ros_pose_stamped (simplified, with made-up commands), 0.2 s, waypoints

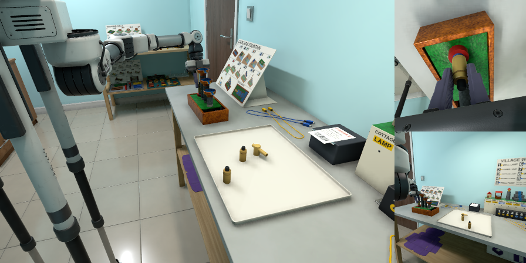R 716 364 904, -3 -34 -94, 100 -7 0, 20. Base. Camera 315 -689 1262, 29 83 -48, 93 -35 -4
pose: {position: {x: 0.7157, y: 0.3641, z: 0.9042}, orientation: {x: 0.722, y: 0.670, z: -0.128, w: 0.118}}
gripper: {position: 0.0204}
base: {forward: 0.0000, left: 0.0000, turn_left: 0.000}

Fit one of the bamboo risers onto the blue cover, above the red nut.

pose: {position: {x: 0.7157, y: 0.3641, z: 0.9012}, orientation: {x: 0.722, y: 0.670, z: -0.127, w: 0.118}}
gripper: {position: 0.0304}
base: {forward: -0.0001, left: -0.0001, turn_left: 0.000}
